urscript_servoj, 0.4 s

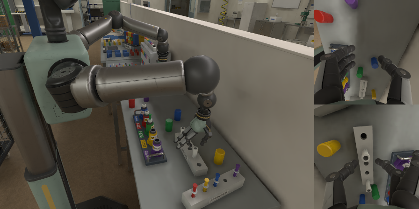R joints 106 34 -124 94 -65 14 -23, 547 -233 126, -6 1 -100, -98 17 6, 42, tips 0 -31 145, 23 102 129, 0 29 147, -23 98 133. L joints 115 33 -129 80 -69 25 -54, 621 298 219, 1 0 -100, 99 -13 0, 56, tips 0 38 145, 23 -36 147, 0 -36 147, -23 -36 147. Torso joints 824. Base. Camera 84 -775 721, 37 79 -49, 91 -41 2
servoj([1.8416, 0.6019, -2.1701, 1.6340, -1.1360, 0.2520, -0.3980]) # right
rq_move(170) # right
set_thumb([0.000, -0.031, 0.145]) # right
set_index([0.023, 0.102, 0.129]) # right
set_middle([0.000, 0.029, 0.147]) # right
set_ring([-0.023, 0.098, 0.133]) # right
servoj([2.0146, 0.5787, -2.2543, 1.3910, -1.2062, 0.4294, -0.9373]) # left
rq_move(141) # left
set_thumb([0.000, 0.038, 0.145]) # left
set_index([0.023, -0.036, 0.147]) # left
set_middle([0.000, -0.036, 0.147]) # left
set_ring([-0.023, -0.036, 0.147]) # left
set_torso([0.824])
set_base([0.000, 0.000, 0.0000])

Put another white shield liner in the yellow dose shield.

servoj([1.8357, 0.6001, -2.1708, 1.6304, -1.1323, 0.2489, -0.3989]) # right
rq_move(180) # right
set_thumb([0.000, -0.028, 0.145]) # right
set_middle([0.000, 0.025, 0.146]) # right
set_ring([-0.023, 0.102, 0.129]) # right
servoj([2.0145, 0.5780, -2.2532, 1.3918, -1.2065, 0.4290, -0.9360]) # left
rq_move(143) # left
set_thumb([0.000, 0.037, 0.145]) # left
set_index([0.023, -0.037, 0.147]) # left
set_base([0.000, 0.000, -0.0002])
